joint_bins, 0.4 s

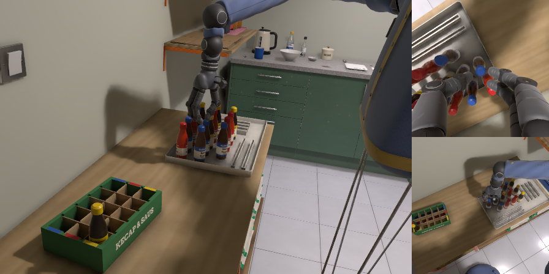R joints 96 57 -115 112 -66 -4 82, 676 -359 194, 4 7 -100, 48 87 8, 30, tips 0 -27 176, 15 26 178, -15 26 178. Torso joints 921. Base. Camera 288 879 663, 26 -88 -39, -95 -31 7

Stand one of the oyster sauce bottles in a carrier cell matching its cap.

119 127 127 126 136 120 127 34 128 132 128 128 125 128 128 123 127 128 128 128 128
